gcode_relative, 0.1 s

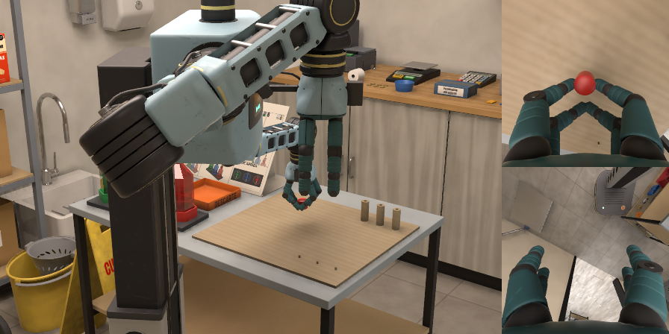R 242 -339 512, 0 0 -100, 0 100 0, 112, tips 19 -66 131, 19 66 131, -19 66 131, -19 -66 131. L 177 590 76, 2 9 -100, 98 -18 0, 21, tips 19 18 129, 19 -19 131, -19 -4 125, -19 6 126. Base. Camera 257 -1265 839, -11 94 -33, 99 11 -1

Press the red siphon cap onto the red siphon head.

T1 G91 G1 X-0.3 Y-0.1 Z0.0
T2 G91 G1 X-19.0 Y-2.1 Z14.1 A-0.3 B0.0 C0.9 S6.0
